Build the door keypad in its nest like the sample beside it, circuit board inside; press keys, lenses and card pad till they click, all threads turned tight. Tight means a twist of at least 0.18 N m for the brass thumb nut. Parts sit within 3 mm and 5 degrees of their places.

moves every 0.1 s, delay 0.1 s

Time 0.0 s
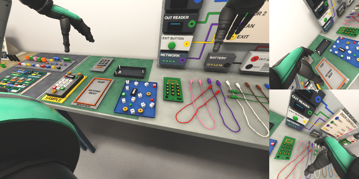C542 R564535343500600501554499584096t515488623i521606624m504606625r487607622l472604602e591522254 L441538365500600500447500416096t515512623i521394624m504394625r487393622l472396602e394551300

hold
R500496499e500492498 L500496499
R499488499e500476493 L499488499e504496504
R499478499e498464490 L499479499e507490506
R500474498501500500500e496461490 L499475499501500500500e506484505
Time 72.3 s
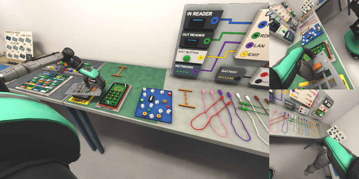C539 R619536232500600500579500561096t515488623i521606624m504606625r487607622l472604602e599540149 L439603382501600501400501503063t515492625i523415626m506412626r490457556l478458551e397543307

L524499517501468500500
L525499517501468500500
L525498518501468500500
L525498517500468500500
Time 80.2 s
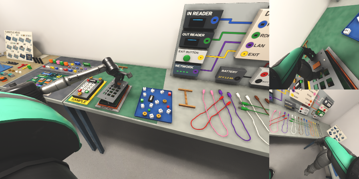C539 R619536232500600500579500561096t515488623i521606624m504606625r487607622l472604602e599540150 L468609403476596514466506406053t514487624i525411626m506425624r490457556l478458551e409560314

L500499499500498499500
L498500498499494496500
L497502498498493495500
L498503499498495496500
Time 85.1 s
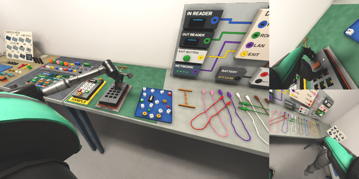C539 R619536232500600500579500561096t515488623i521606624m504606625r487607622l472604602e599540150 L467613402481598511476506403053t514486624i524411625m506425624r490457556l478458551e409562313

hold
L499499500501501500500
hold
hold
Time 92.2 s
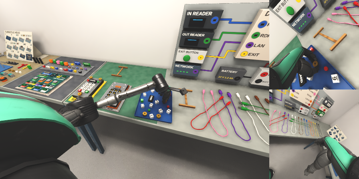C539 R619536232500600500579500561096t515488623i521606624m504606625r487607622l472604602e599540150 L541622370500600500451500413018t515469624i524436625m506436625r490460565l479461559e449581318

Lt501490497i499506498m500504498r500500497l501499497
L500497500t500492498i499504499m500502499
L500486500r500500497
L498473500r500499497l500500498
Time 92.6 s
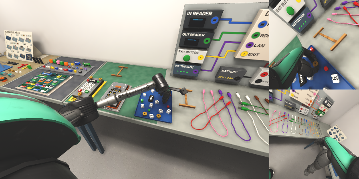C539 R619536232500600500579500561096t515488623i521606624m504606625r487607622l472604602e599540150 L541621370500600500451499413017t515468624i524437625m507437624r490460561l479460555e449581318

L486464499500502500500t501492498i499505499l500500498
L471462498500504500500
L454475498500507500500m499504499r500499498l500499498
L442491497499508500500t501490497i499506498
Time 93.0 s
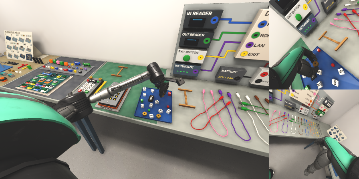C539 R619536232500600500579500561096t515488623i521606624m504606625r487607622l472604602e599540150 L533607370500600500448500415017t515468624i523436625m507437625r490459558l479460553e443577320

L437499497499509500500t502489497i499507498m499505499
L437500497499509500500t502488496m500505498r500499499l500499499e435470484
L437501496499509500500t502487496i499508498m500506498
L436501496499509500500t501487496r499498499
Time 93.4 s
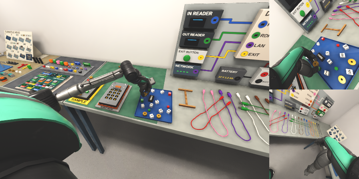C539 R619536232500600500579500561096t515488623i521606624m504606625r487607622l472604602e599540149 L507606369500600500437500422016t516468624i523437625m506438625r490458556l478459551e418569315

L436500496499509500500m500505498
L437500497499509500500
L438500496499509500500
L439499498499509500500e491422478
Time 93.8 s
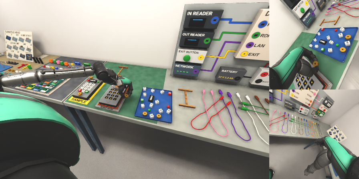C539 R619536232500600500579500561096t515488623i521606624m504606625r487607622l472604602e599540150 L481606367500600500427500432016t515468624i523437626m506438625r490457556l478458551e396541306

L444498500500507500500e494451477
L452499501501505500500
L468504500500504500500t501490498i499507498m500504499
L483507500t500492498i499506498m500503499
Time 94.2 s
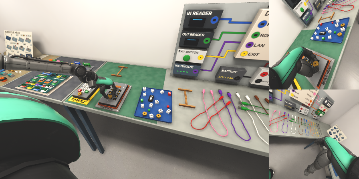C539 R619536232500600500579500561096t515488623i521606624m504606625r487607622l472604602e599540150 L459606367500600500420500439016t515468624i523437626m506438625r490457556l478458551e393517297

L493509499
L497508500
L500506500
L500504500
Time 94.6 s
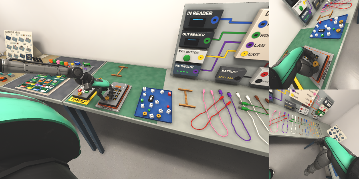C539 R619536232500600500579500561096t515488623i521606624m504606625r487607622l472604602e599540150 L456609366500600500420500441016t515469624i523437625m506438625r490457556l478458551e392519296

hold
hold
hold
L500502499
L500505498
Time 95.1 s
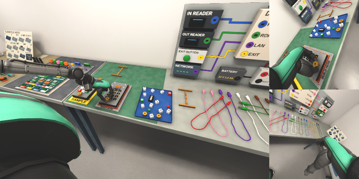C539 R619536232500600500579500561096t515488623i521606624m504606625r487607622l472604602e599540150 L456610366500600500420500441016t515469624i523437625m506438625r490457556l478458551e392519296

L500505499
L500504500
L500503500
L500504499
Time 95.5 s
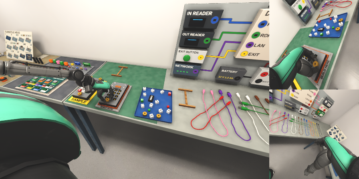C539 R619536232500600500579500561096t515488623i521606624m504606625r487607622l472604602e599540150 L456612366500600500420500441016t515469624i523437625m506438625r490457556l478458551e392520297

L500504500
L500504500
Lt502490498
Lt503489497i500506499m500504499
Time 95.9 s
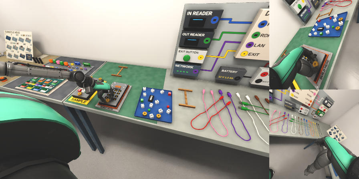C539 R619536232500600500579500561096t515488623i521606624m504606625r487607622l472604602e599540150 L456614366500600500420500441016t514469624i523437625m506438625r490457556l478458551e392521297

Lt503487496i499507498m500505498
Li499508498
L499502499500503500500t503484495i499509497m500507498
L499502500500514500500t504475491i498513496m499511496r500500501l500500501
L499502500500527500500t504474490i498514495m499511495
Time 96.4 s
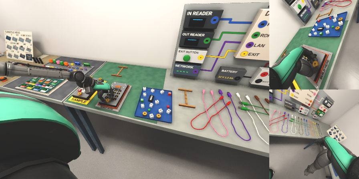C539 R619536232500600500579500561096t515488623i521606624m504606625r487607622l472604602e599540150 L456614366500600500419500442016t515468624i524437625m506438625r490457556l478458551e392521297

L499501500500535500500t503474489i497516494m500512495
L499501500500543500500r500500499l501500500
L500501501500550500500
L500501501500553500500t499476490i497517494
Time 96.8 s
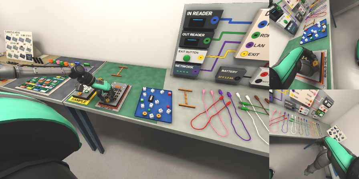C539 R619536232500600500579500561096t515488623i521606624m504606625r487607622l472604602e599540150 L456614367500600501401500485013t518466624i524437625m506439625r490457557l478458551e392532301

L499501501500553500500
L499501501500553500500
L499500502500553500500
L499500502500553501500
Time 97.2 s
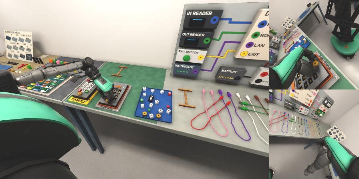C539 R619536232500600500579500561096t515488623i521606624m504606625r487607622l472604602e599540150 L456614367500600501418500558013t518466624i524437625m506439625r490457556l478458551e402548312

L499500502500549501500t499481493i498513496m500509497
L500498501500528501500t499494498i499504499m500503499
L500495500500502501500t500501500i499500500m500500499
L499493500500476501500t500501500i499499500m500499500
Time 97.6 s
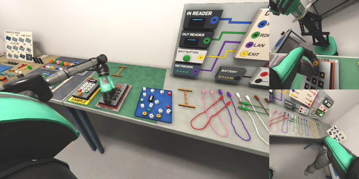C539 R619536232500600500579500561096t515488623i521606624m504606625r487607622l472604602e599540150 L456614367500600500468500595014t518467624i525436626m506438625r490457556l478458551e414556319

L499491499500458500500t500501500i500498500m500498500e471482484
L499493499500450500500t501502500m500498500
L500496499500448500500t500505500i500496500m500496500r500501501l500501501
L501499499500448500500t499505501i500497500m500496500r500501502l500500503
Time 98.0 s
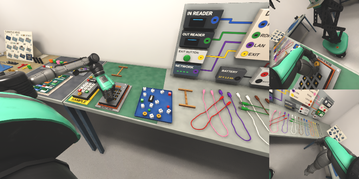C539 R619536232500600500579500561096t515488623i521606624m504606625r487607622l472604602e599540150 L456611367499600500426499568019t518469624i524434626m506436625r490457556l478458551e405550313

L500499499500447499500t498504501r500502506l500501504
L500500499500447499500t498502500r500501504
L500500499500449499500t498496500i499505500m500503500r500501508l501502506
L500502499500455499500t499493500i499507500m500505500
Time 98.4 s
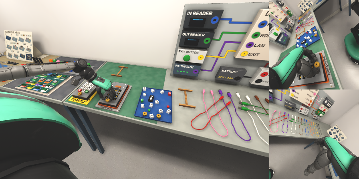C539 R619536232500600500579500561096t515488623i521606624m504606625r487607622l472604602e599540150 L456611367499600500400499508027t516474625i524431626m506432625r490459560l478459554e393534302

L499504500500461500500t499495500m500505500
L499506500500466500500t500495500i500506500m500505500r500500501e502478495
L500505500500472500500t500496499i500504499m500502499e505480500
L500503499500479500500t502492498i499506498m500503499r500500498l500500499e508479503
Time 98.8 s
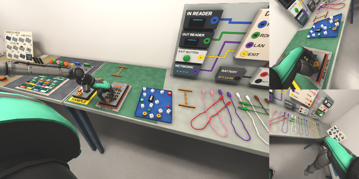C539 R619536232500600500579500561096t515488623i521606624m504606625r487607622l472604602e599540150 L456612367499600500418499443017t514469625i524436626m506437626r490459566l479461560e392521297

L500502499500495500500t503487496i499508497m500505498r500500497l500500497
L500502500500512499500t503487496
L501501500500521499500t503487496i499509498m500506498r500500497e490528496
L501501500500523499500t503486496i498510497l501499498
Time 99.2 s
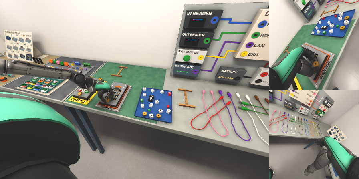C539 R619536232500600500579500561096t515488623i521606624m504606625r487607622l472604602e599540150 L455613367499600500423500436015t514468624i524437626m506438625r490460564l478461557e392519297

L501501499499524500500t502484496m500506498r500499498e497526503
L501501499499534500500t502483495i498511497r500499498l501499498
L502501500500547500500
L502501500500555499500t502481494i498513496m499507497r500499498
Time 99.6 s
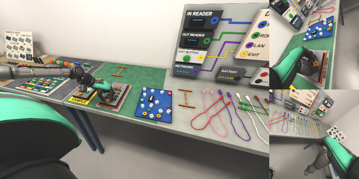C539 R619536232500600500579500561096t515488623i521606624m504606625r487607622l472604602e599540150 L456613367499600500408499462015t515468625i524437626m506439625r490459561l479460555e391530298

L501500500500558499500t503480493m499508497l500500499
L501500500499559499500
L501500500499559500500t503478492i497514495r500500498l500500498
L500500500500559500500t503477492i497515495m500509496r500499498
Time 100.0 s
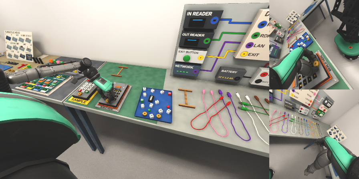C539 R619536232500600500579500561096t515488623i521606624m504606625r487607622l472604602e599540150 L456614367499600501407499538014t515467624i525437626m506439625r490458559l479459554e400545310

L500500500500558500500t503479492i497514495m500508496
L500499501499539500500t501490497i499507498m500504498r499500500
L499498501499512500500t500501500i501500500m499500500r500501501l500500501
L499496500500484500500i500499500m500499500e490492496
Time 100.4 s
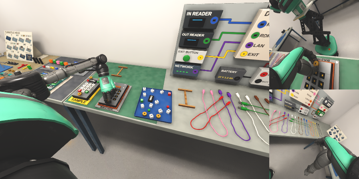C539 R619536232500600500579500561096t515488623i521606624m504606625r487607622l472604602e599540150 L456614367500600500466499594014t515467624i525437626m506439625r490457558l479459552e414554320

L499492500500463500500t500502500i500499500m500499500
L499492499500452499500t501502500i499498500m500499500
L500495499499448499500t501504500i500497499m500498499
L501497499499448499500t500506500i499495499m500494499r500500502l500500502
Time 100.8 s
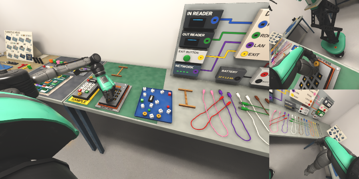C539 R619536232500600500579500561096t515488623i521606624m504606625r487607622l472604602e599540149 L456612367499600501430498572019t515469624i525435626m505436626r490458559l478459553e406549314

L502498499500448499500i499497499m501496500
L501498499500448499500i499499500
L501499499500448499500t500497500i500502500r500501506l501501505
L501500499500453499500t500494500i500505500m500505500
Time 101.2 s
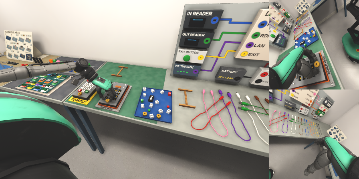C539 R619536232500600500579500561096t515488623i521606624m504606625r487607622l472604602e599540150 L456612367498600500400498504029t515475624i524431625m506431625r490458561l478459555e394536303

L501503499500460499500i500506500
L500505500500465499500t500495500i500506500m500505500
L501504500500470499500t500496500i500506500m500505500
L501503500500476500500t501495498i499503499m500502499
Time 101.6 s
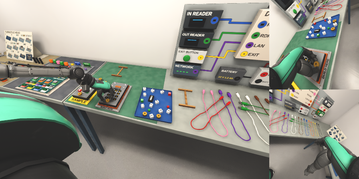C539 R619536232500600500579500561096t515488623i521606624m504606625r487607622l472604602e599540150 L456613367499600499416499446019t515470625i524436626m506436625r490459566l479461560e391525297

L501502500500491500500t502484494i498507497m500506497r500500498l500500498
L500502500500508500500t504474490i498511496m499510495r500500497
L500501501500520500500t504472489i498512496m499512495l501500497e495519499
L500500501500524499500r500500497
